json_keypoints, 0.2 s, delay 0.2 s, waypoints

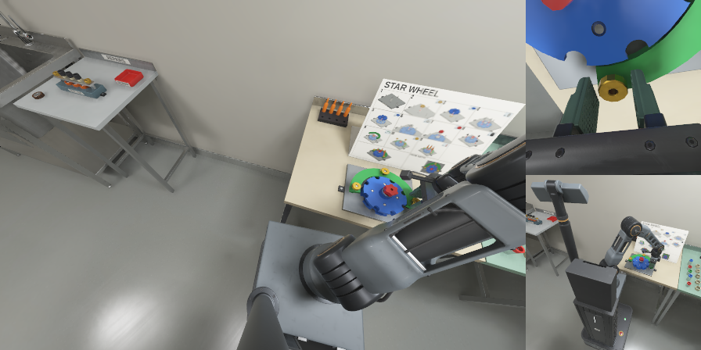R 339 -290 65, 0 0 -100, 99 -11 0, 37. Base. Head 12 60. Camera 5 180 638, 49 10 -87, 21 -98 0
{"arm": {"points": [338.6, -289.8, 184.6, 310.3, -286.7, 64.6, 367.1, -292.9, 64.6]}, "base": [0.0, 0.0, 0.000], "head": [0.210, 1.049]}

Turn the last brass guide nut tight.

{"arm": {"points": [338.4, -289.2, 184.7, 328.6, -291.1, 64.7, 348.4, -287.3, 64.7]}}
